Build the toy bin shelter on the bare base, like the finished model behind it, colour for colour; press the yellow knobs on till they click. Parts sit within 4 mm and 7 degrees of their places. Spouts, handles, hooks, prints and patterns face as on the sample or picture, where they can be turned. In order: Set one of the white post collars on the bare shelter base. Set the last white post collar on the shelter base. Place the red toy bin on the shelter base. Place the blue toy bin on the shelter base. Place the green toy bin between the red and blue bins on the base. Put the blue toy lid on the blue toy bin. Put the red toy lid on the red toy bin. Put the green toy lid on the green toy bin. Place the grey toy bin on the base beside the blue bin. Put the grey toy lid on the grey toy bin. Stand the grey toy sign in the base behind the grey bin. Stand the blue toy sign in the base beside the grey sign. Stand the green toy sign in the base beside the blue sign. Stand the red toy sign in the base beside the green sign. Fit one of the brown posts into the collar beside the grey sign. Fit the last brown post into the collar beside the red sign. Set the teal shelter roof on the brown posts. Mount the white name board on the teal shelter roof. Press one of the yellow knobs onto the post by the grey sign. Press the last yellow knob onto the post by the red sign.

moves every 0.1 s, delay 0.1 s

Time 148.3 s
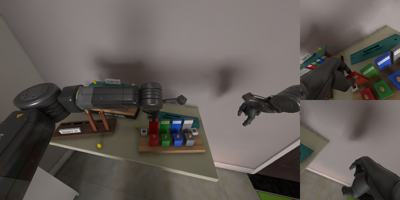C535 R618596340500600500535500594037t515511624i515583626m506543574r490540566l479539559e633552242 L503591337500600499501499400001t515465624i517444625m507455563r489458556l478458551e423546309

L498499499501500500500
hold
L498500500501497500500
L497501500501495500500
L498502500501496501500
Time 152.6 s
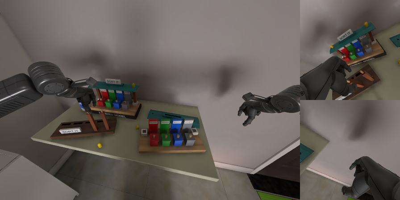C535 R619596340500600500535500594037t515511624i515583626m506543574r490540566l479539559e634552242 L425579344500600500509500400022t515479624i515427626m506457574r490460566l479461559e370551269

L483508501
hold
hold
hold
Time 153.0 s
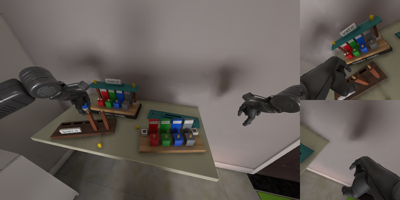C535 R618596340500600500535500594037t515511624i515583626m506543574r490540566l479539559e634552242 L421582345500600500509500400022t515479624i515427626m506457574r490460566l479461559e368553266

hold
L500507499t500498500i500503500e500498499
L500514499499499500500t500496500i500505500
L500517499t500496500i500505500
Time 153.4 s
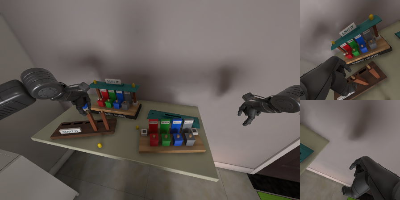C535 R618596340500600500535500594037t515511624i515583626m506543574r490540566l479539559e634552242 L421585345500600500510500400020t515478624i516429626m506457574r490460566l479461559e368553266

L500514499t500496500i500506500
L500508499t500497500i500506500
Lt500497501i500506500
Lt500497500i500506499
